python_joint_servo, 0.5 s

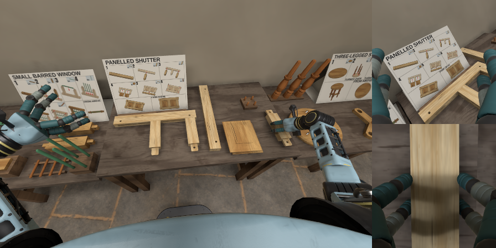R joints 6 40 11 67 50 -61 62, 494 -547 30, 46 1 -89, 3 -100 0, 48, tips 19 -31 130, 19 33 131, -19 33 131, -19 -31 131. L joints -11 12 44 129 -87 74 -154, 437 315 361, 80 -60 -7, -60 -76 -25, 112, tips 19 66 131, 19 -66 131, -19 -66 131, -19 66 131. Torso joints 788. Base. Camera 124 -8 676, 56 -5 -83, -10 -100 0
right.servo_j([0.106, 0.700, 0.197, 1.176, 0.875, -1.056, 1.079])
right.gripper.move(0.048)
right.move_thumb(0.019, -0.031, 0.130)
right.move_index(0.019, 0.033, 0.131)
right.move_middle(-0.019, 0.033, 0.131)
right.move_ring(-0.019, -0.031, 0.131)
left.servo_j([-0.196, 0.217, 0.760, 2.252, -1.519, 1.289, -2.687])
left.gripper.move(0.112)
left.move_thumb(0.019, 0.066, 0.131)
left.move_index(0.019, -0.066, 0.131)
left.move_middle(-0.019, -0.066, 0.131)
left.move_ring(-0.019, 0.066, 0.131)
torso.move(0.788)
base.move(0.000, 0.000, 0.000)

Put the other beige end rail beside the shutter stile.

right.servo_j([-0.087, 0.722, 0.322, 1.667, 0.768, -1.238, 1.483])
right.gripper.move(0.033)
right.move_thumb(0.019, -0.006, 0.122)
right.move_index(0.019, -0.007, 0.115)
right.move_middle(-0.019, -0.006, 0.116)
right.move_ring(-0.019, 0.006, 0.116)
left.servo_j([-0.196, 0.218, 0.761, 2.252, -1.518, 1.290, -2.687])
